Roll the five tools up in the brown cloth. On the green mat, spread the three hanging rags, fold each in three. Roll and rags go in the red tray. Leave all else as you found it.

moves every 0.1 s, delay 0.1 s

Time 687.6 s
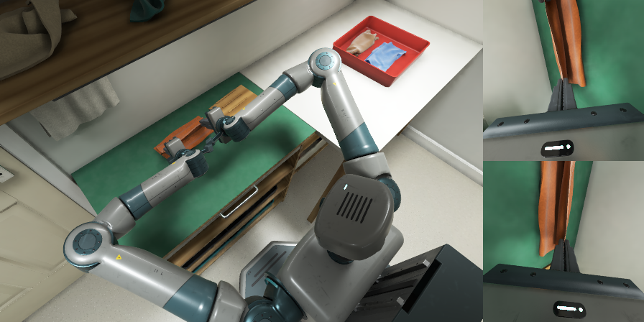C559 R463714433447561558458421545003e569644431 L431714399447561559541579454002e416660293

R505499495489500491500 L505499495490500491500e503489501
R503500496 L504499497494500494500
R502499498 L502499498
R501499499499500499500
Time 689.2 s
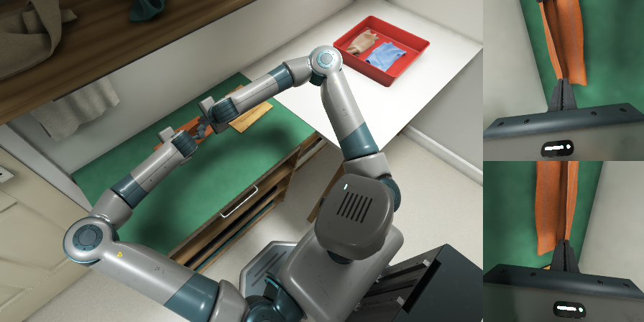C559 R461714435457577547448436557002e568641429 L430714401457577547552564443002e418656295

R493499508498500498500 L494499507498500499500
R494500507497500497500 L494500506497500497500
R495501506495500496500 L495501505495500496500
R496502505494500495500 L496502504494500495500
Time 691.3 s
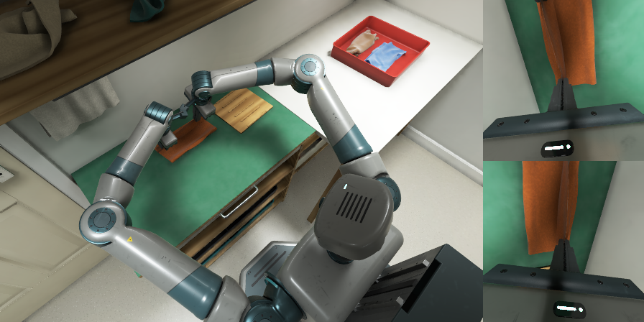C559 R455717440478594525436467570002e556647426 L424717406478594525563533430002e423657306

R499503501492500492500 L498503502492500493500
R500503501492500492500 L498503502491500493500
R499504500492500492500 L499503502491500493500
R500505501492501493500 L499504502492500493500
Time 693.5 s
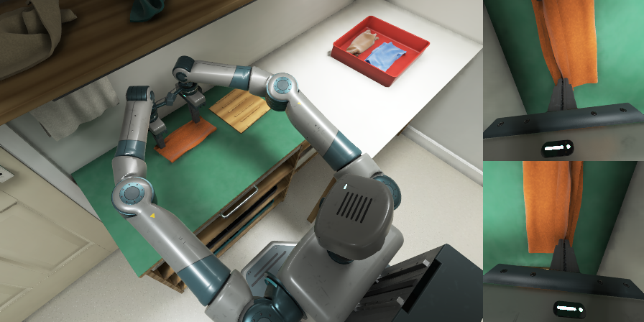C559 R454722442500600500433500574003e536657417 L423722408500600500567500426002e434662324

R502500499 L501500499500500500506
R503500498500500500504 L502499498500500500503
R503500497 L503499497
R503501497500500500505 L503500497500500500503
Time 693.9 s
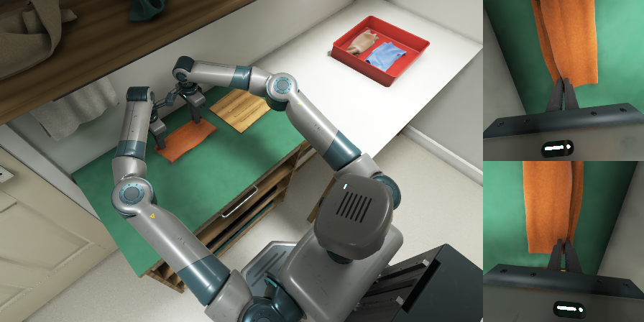C559 R455722441500600500433500574009e536657417 L423722408500600500567500426011e434662324

R503501497 L503501497
R503500497500500500504 L503502497500500500504
R504500497 L503502497
R503501497500500500504 L502502497500500500504
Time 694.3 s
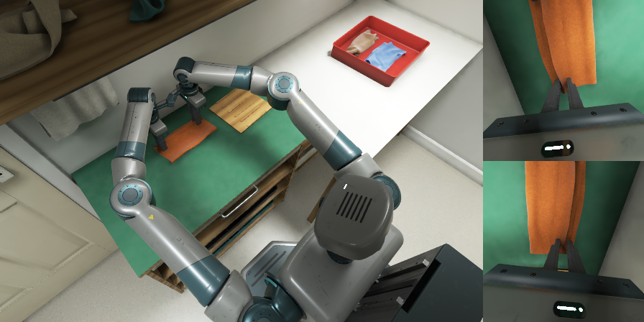C559 R455722441500600500433500574018e538657418 L424723407500600500567500426018e433663323

R503501497 L502502497
R503501497500500500504 L502502497500500500504
R503501497 L503502497
R503501497500500500504 L503502497500500500504
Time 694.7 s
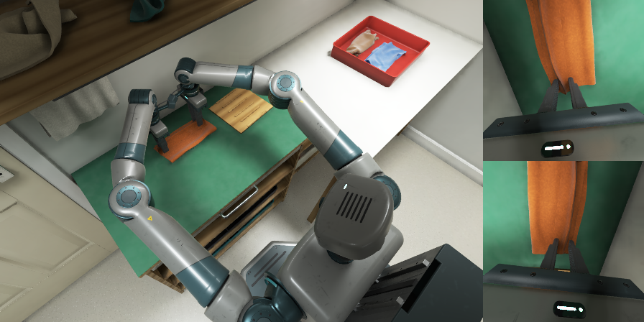C559 R456722440500600500433500574026e539657419 L424724407500600500567500426026e432663322

R503501497 L503502497
R503501497500500500504 L503501497500500500504
R503501497 L503501497
R503500497 L503501497
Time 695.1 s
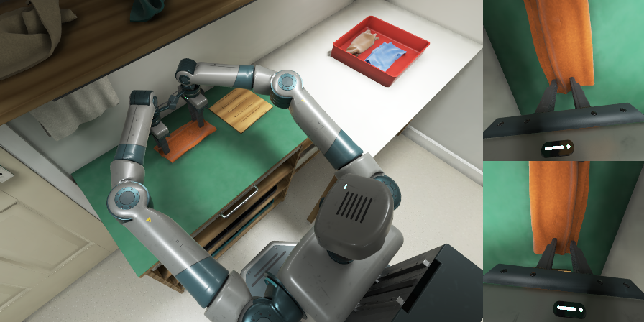C559 R457723439500600500433500574034e540656420 L425724406500600500567500426034e432663321

hold
hold
hold
hold
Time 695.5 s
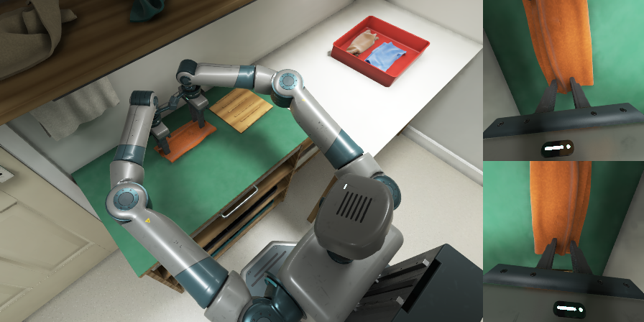C559 R457723439500600500433500574034e541656420 L425724406500600500567500426034e431663320

hold
R501501499
hold
R501502499
R501502499
R501503499 L501502499
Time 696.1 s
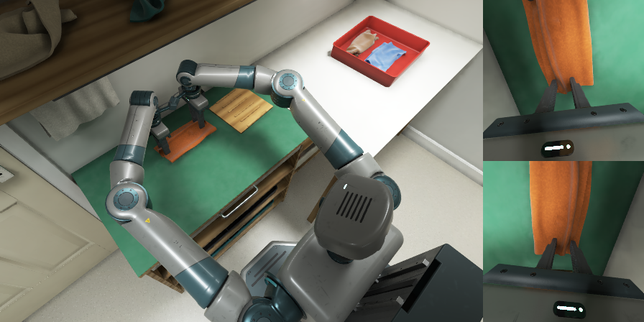C559 R457724439500600500433500574034e541657420 L425724406500600500567500426034e431663320

R501501499500500500504 L502502498500500500505
R502497498
R502497498500500500507 L503501497500500500507
R503499497 L503501497
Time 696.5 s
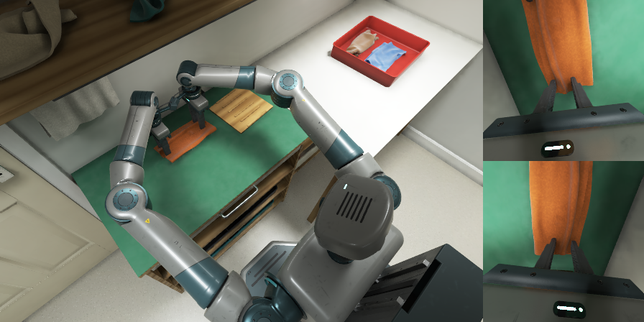C559 R457724438500600500433500574043e541657421 L426724405500600500567500426042e431663320

R503502497500500500504 L503501496500500499505
R503502497 L503501496
R503502497500500500504 L503501496500500500504
R503503497 L503502497
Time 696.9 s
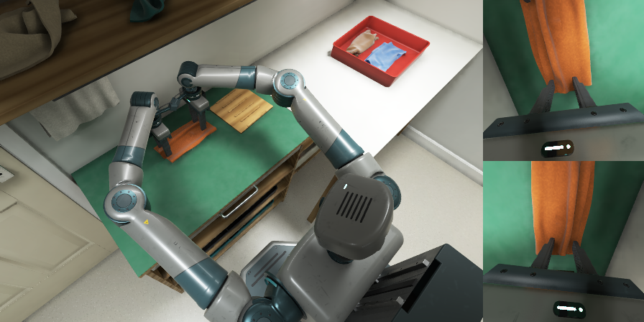C559 R458724438500600500433500574051e542657421 L426724404500600500567500426051e430663319

R503502497500500500504 L503501497500500500504
R503502497 L503501497
R503502497499500500504 L503502497500500499505
R503502496 L503501497
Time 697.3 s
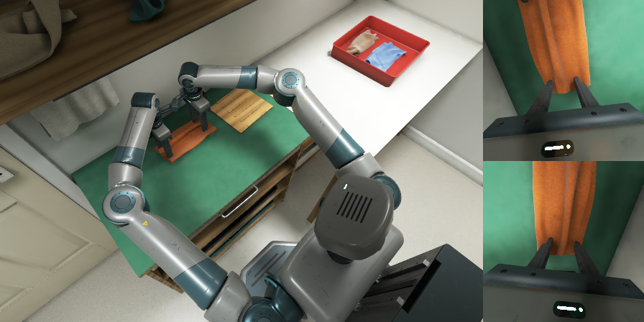C559 R459724437500600501433500574058e543656422 L427724404500600500567500426059e430663318

R503501497500500500505 L503501497500500500504
R504501496 L504502496
R503502497500500500504 L504501497500500500504
R503502497 L503501497
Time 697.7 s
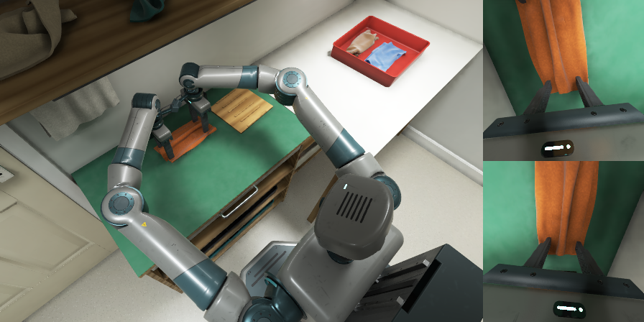C559 R459724436500600501433499574067e544656422 L428724403500600500567500426067e429663318

R503502497499500499504 L503501497500500500505
R504501496 L503501497
R503501496500500500505 L503501497500500500504
R503502496500500500500 L503501497
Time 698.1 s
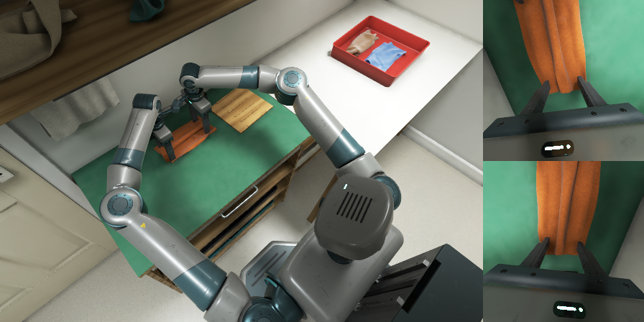C559 R460724436500600500433500574076e544656423 L428724402500600500567500426076e429663317

R503502497500500500504 L503501496500500500504
R503501497 L503501496
R503501497 L503501497
hold
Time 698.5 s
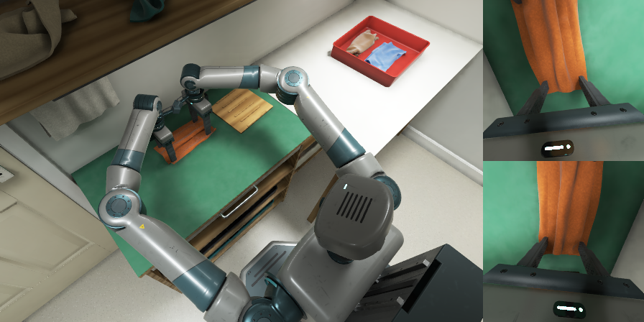C559 R461724435500600500433500574079e545656423 L429724401500600500567500426080e428663316

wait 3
R501499499 L501499499
R501497499 L501497499
R501494499 L501494499
R502490499500500500494 L502490499500500500494
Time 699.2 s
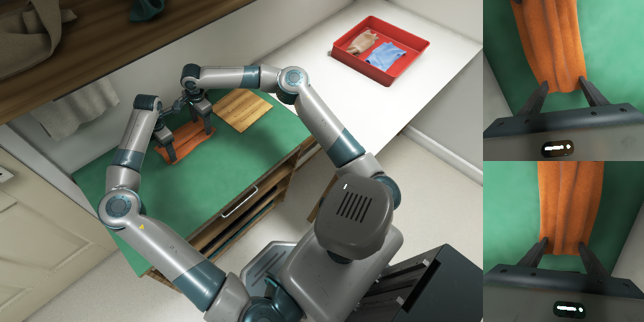C559 R461724434501600500433500574079e545656423 L429724401500600500567500426080e428663316

R503487497 L503487498
R504485496500500500490 L504485496500500500491
R506485494500500500491 L506485494
R507486493500500500495 L506486493500500500496
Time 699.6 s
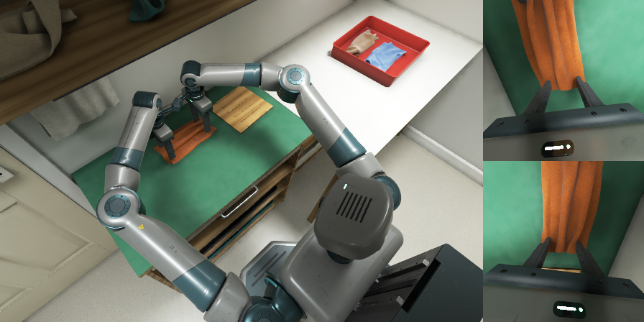C559 R462720434500600500433500574064e546654423 L430720400500600500567500426064e428661315

R506488493 L506488493
R505490494 L505490495
hold
L501497498
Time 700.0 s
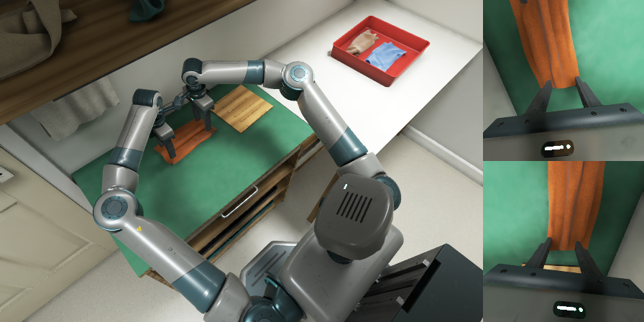C559 R463716432500600500433500574060e548651424 L432716399500600500567500426060e428659314

hold
hold
L501499499
R501499499500500500497 L501499499500500500497
R502499498 L503500498
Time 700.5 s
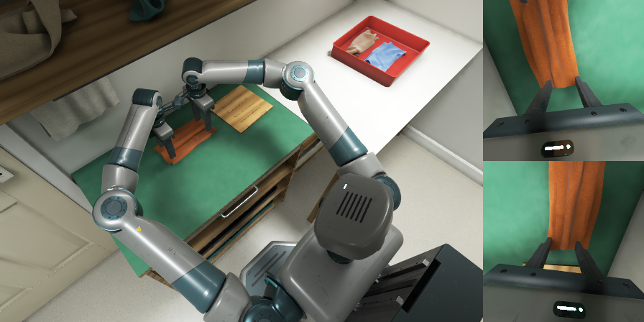C559 R464716432501600500433500574060e548651424 L432716398500600500567500426060e428659314

R504500496501500501500 L505501496501500501496
R507502494502500502500 L508502494
R509503491502500502500 L510503492502500502495
R510503490502500502500e511497505 L512503491502500502500
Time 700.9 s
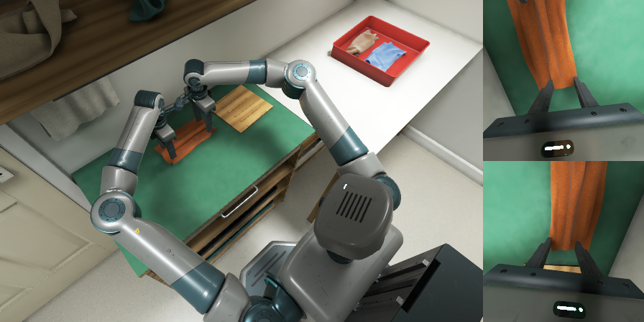C559 R465716430499600502433498574059e550651425 L433716397499600501567501426048e427659312

R510504490502500502486 L512504491502500502495
R510504490502500502500 L511504491502500501500e495500491
R510504490502500502500 L511504491502500501500
R508504491501500502500 L509505493502500501500
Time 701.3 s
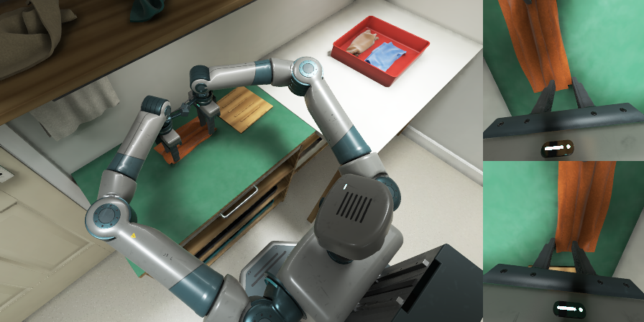C559 R468718427497600504433495574043e555649427 L437718394497600504567505426043e424659309

R506505494 L507506494
R502507497500500501500 L503507497
R500507499500500500497 L501507499500500500497
R500507501 L500507501500500500497
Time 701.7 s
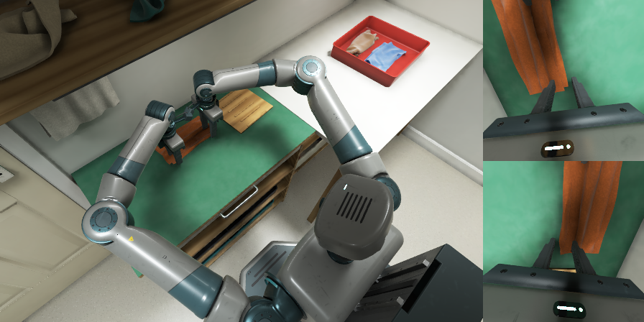C559 R470720425495600505433493574042e558649428 L439720393496600505567506426043e423659307

R499505501 L499506501
R499505502 L499505502
R498504502 L499504502
R499504502 L499503502
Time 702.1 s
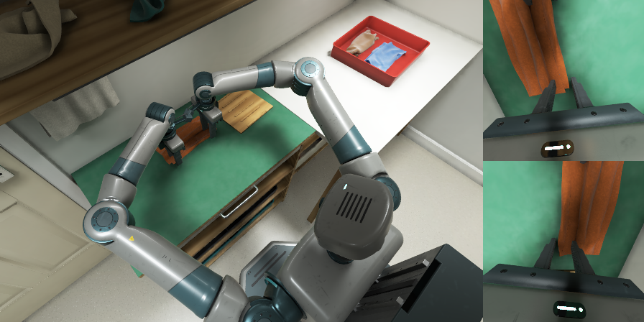C559 R469722426495600505433493574040e557651429 L438723394496600505567506426040e423661307

R499503501 L499502501
R500502500
hold
hold
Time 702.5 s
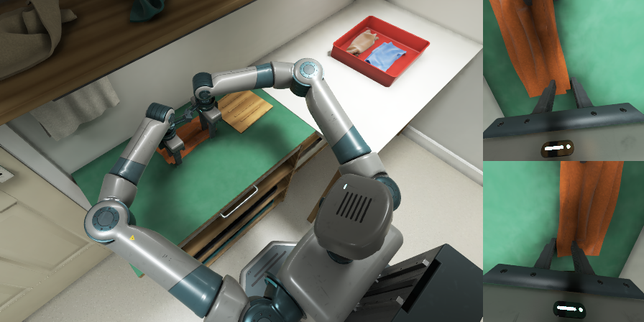C559 R468724427496600505433493574040e556652429 L438724394496600505567506426040e423661308

hold
L500500500
R501500499 L500501500
R500502499 L500502500
L501502499
R500503500 L501502499
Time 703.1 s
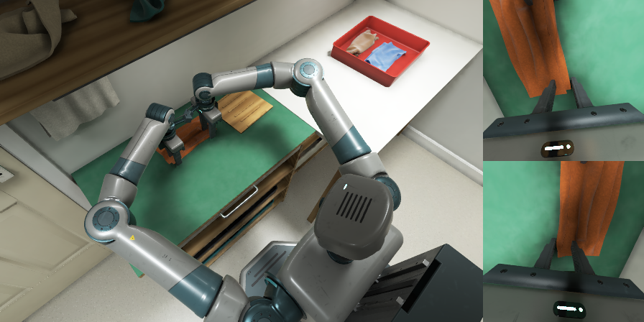C559 R468724427496600505433493574040e556652429 L438724394496600505567506426040e423662308

R501502500 L501503499
R501503500
R501502500
R500502500500500500497 L500502500500500500497
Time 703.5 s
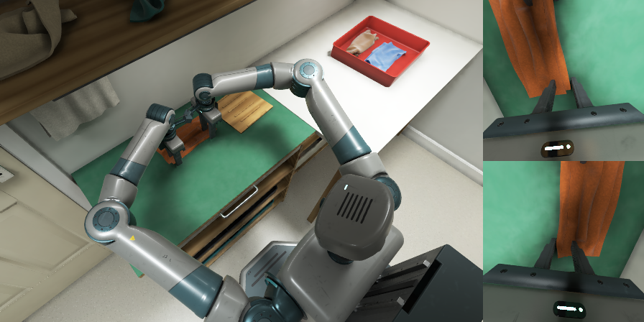C559 R468724427495600505433493574040e556653429 L438724394496600505567507426040e423662308

R500502501
R499502502501500501493 L499502501500500500494
R498502502 L498502502
R498502502501500500496 L498502502500500500495
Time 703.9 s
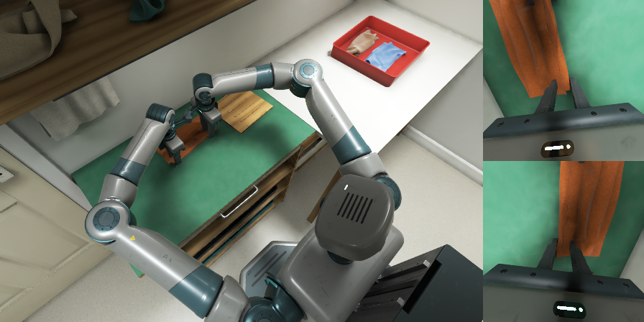C559 R468725427495600505433493574032e556653429 L438724394496600505567507426033e423662308

R498501503500500500500 L498501502
R498501503500500500496 L498502502500500500496
R498501503 L498502502
R498501503500500500496 L498502502500500500496
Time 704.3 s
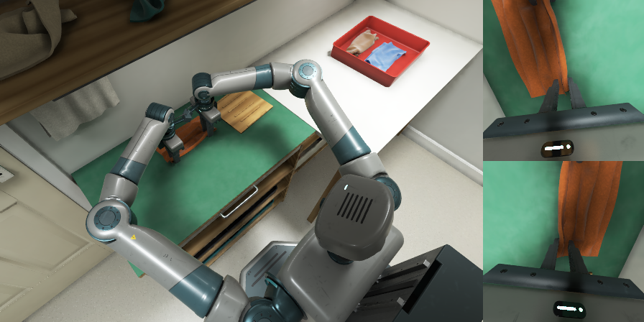C559 R467725428495600505433493574024e556653428 L437724395495600505567507426024e423662308

R498501503 L498502502
R498502502500500500497 L498502501
hold
L499502501
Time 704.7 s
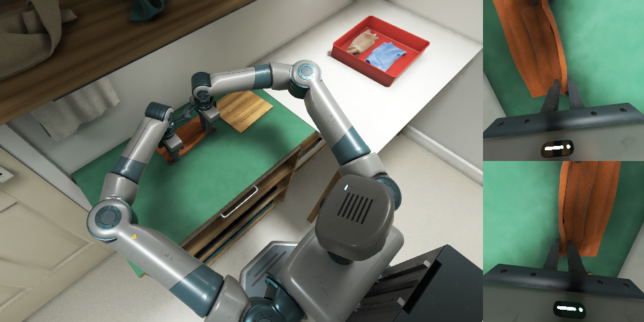C559 R467724428495600505433493574019e555653428 L436724396495600505567507426020e424662309

R500502501
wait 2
R499502502500500500491 L498502501500500500490
R498502504500500500491 L497502503500500500490
R497502505500500500494 L496502504500500500490
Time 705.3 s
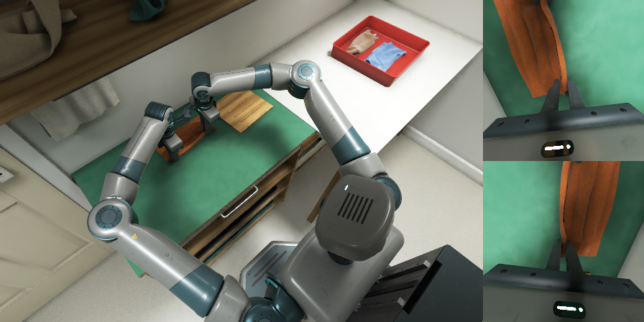C559 R467724428495600505433493574011e555653428 L436724396496600505567507426012e424662309

R497502505501500501494 L496502503500500500494
L497502502500500500494
L498502501500500500495
R502502503500501499500
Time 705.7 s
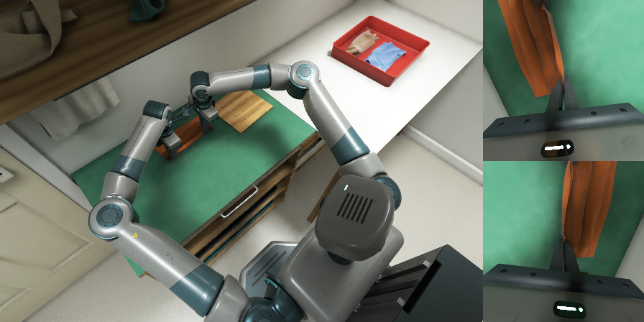C559 R465724429494600505432493573003e554654428 L435724398496600505567507426005e424662310

hold
hold
hold
L500504499499500501490
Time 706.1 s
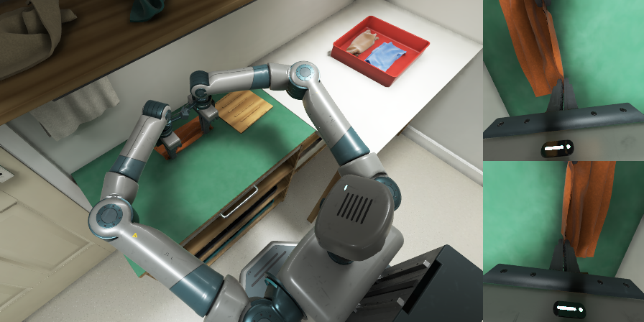C559 R465724429495600505433493574003e554654428 L435724398496600506567507426005e424662310

hold
hold
R502501502 L501503498499500500500
R502499502 L501501498
R502496502 L501498499
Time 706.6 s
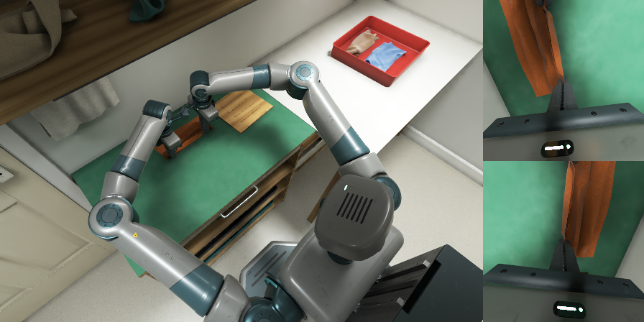C559 R465724429495600505433493574003e554654428 L435723398495600506567507426004e424662310

R502493502 L500495499
R502490502501500500500 L500493499
R501489501 L500490499
R500487501501500501500 L499487500501500501500
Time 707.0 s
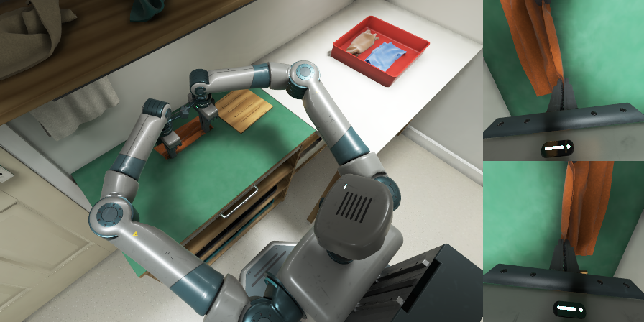C559 R465723430495600505433493574003e554653428 L435722398496600505567507426004e425662310

R498485502502500501500 L498484502502500502500
R497482504503500502500 L497482503503500503500
R496479504504500503500 L496479504503500503500
R496478505504500504500e500487496 L496478504504500504500
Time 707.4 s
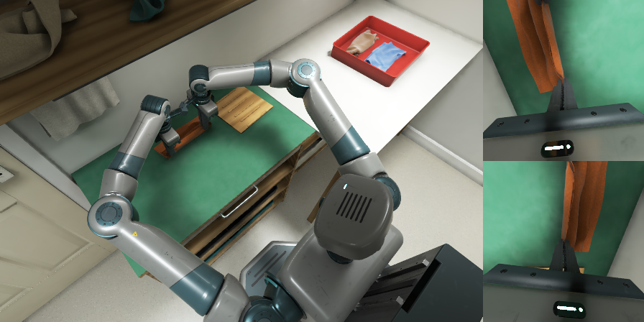C559 R464718431494600507433491574003e554651427 L434718399494600507567509426004e425659310

R496478505504500504500e501487496 L496478505504500504500
R497481504504500503500e502491497 L496481504504500504500
R498486503503500502500e500496498 L497485503
R499491502502500502500
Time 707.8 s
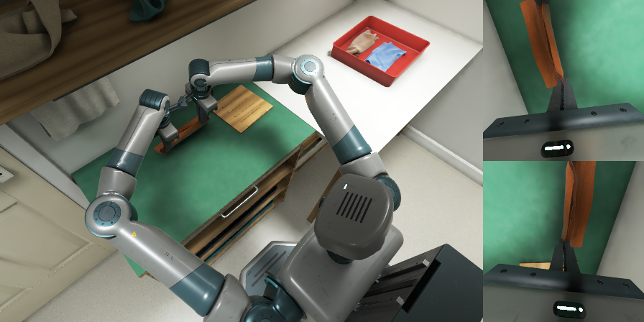C559 R463711433490599511434485573003e555646426 L432711400490599511566515427004e426655309

R500495501501500501500 L499496500501500501500
hold
hold
R501499499
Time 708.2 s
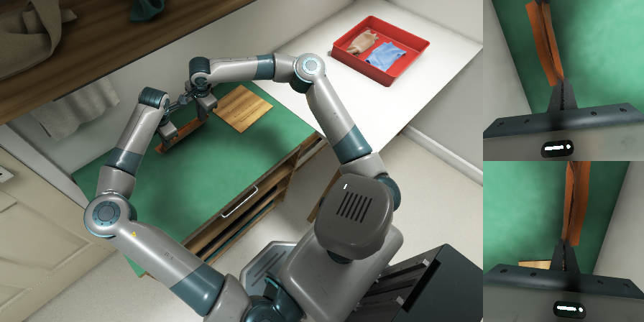C559 R462709433488598513434483573003e556645426 L432709401489599513566517427004e426654309

hold
R500497499 L500497500
R499492499 L499492501
R498484499500500499500 L497485502499500500500
R498477499499500499500 L494477502499499499500
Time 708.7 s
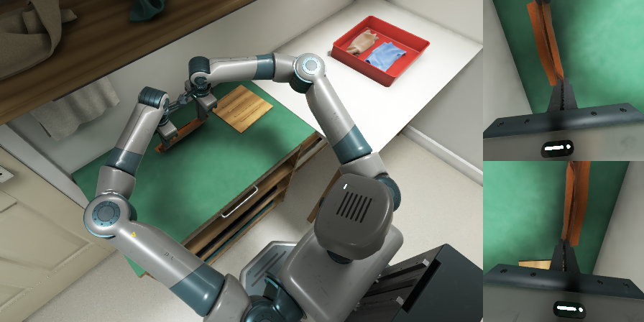C559 R462708433488598513434483573003e555645426 L432708401489599513566517427004e426654309

R497473499499499498500 L493472503499499499500e511486509
R497471499 L493470503499499499500
R498469500 L495469503
R500466500e492486489 L497467503
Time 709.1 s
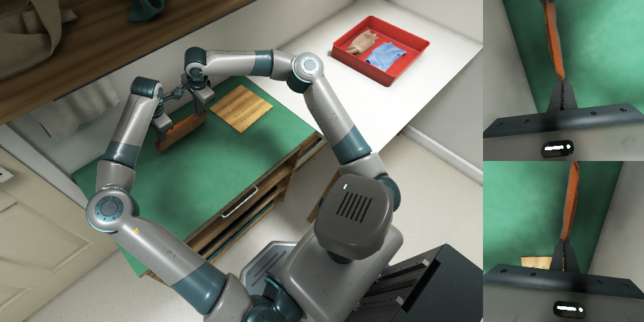C559 R461700433490599511433485573003e553642423 L429700402490599511567515427004e429650312

R502465500e494485489 L500466502500500501500
R504464500e497485490 L503464501501500502500
R505464500501500501500e498485491 L504464500
R505464501502500501500e499485491 L505464501502500502500
